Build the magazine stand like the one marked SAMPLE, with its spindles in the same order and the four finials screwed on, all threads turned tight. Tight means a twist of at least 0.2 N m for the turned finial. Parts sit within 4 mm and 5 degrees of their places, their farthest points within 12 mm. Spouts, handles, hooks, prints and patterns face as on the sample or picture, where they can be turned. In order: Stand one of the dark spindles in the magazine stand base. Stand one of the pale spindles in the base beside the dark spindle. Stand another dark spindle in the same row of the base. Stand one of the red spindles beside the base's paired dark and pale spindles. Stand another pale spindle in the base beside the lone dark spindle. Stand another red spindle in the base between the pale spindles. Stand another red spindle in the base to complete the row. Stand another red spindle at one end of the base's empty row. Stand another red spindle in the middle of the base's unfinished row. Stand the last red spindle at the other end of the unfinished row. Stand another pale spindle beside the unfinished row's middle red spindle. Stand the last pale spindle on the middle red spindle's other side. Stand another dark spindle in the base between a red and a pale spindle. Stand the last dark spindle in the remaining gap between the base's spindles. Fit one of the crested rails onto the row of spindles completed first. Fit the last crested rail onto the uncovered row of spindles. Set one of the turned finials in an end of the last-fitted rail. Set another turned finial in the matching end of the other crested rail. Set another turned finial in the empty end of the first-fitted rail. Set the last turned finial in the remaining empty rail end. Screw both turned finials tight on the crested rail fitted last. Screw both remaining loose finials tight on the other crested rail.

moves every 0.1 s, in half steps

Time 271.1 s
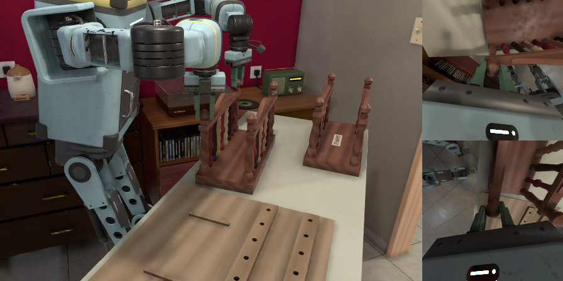C525 R495595487500600500600500504028e476534413 L525594572500600501431501428028e489524639

L499504504500614500500e499508504
L499504504502614500500
L499504506502614500500
L501504506502612500500e499508504
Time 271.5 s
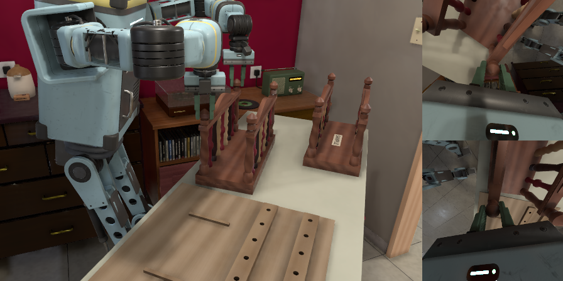C525 R495595487500600500600500504028e476534413 L524594572500600500400500493028e489526640

L501504506502612500500
L501504506502614500500
L503504505502614498500e500506502
L503504505502614498500
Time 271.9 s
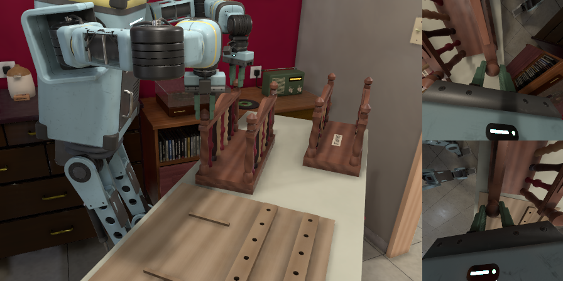C525 R495595487500600500600500504028e476534413 L524594572499600500428499569028e489528640

L503506505502612498500
L503506505502612498500e498504502
L505506503500614498500
L505506503500614500500
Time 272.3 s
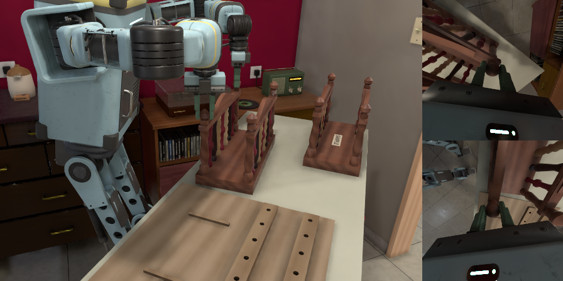C525 R495595487500600500600500504028e476534413 L524594572500600501502499600028e489529641

L503506504502614500500e502506500
L501506504502616500500
L501506504502610500500
L501504504500572500500
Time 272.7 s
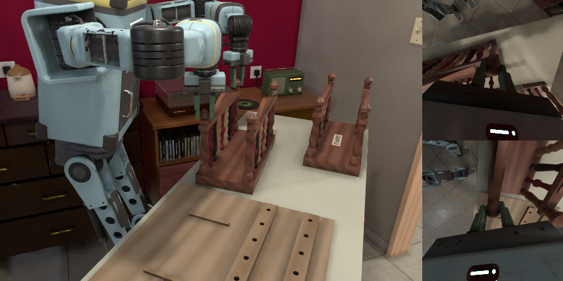C525 R495595487500600500600500504028e476534413 L524595572500600501574500567029e490530641

hold
hold
hold
R502502498500500500512 L501504504502502500512
hold
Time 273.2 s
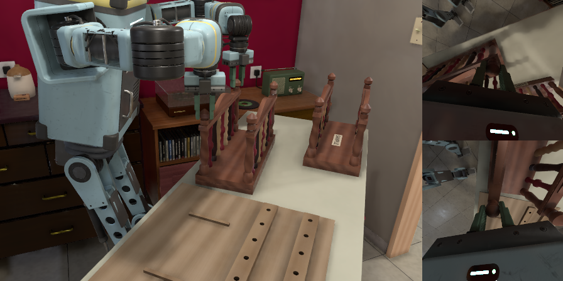C525 R495595487500600501600500504028e476534413 L524595572500600500581500558028e490531641

R500502500
hold
hold
hold
hold
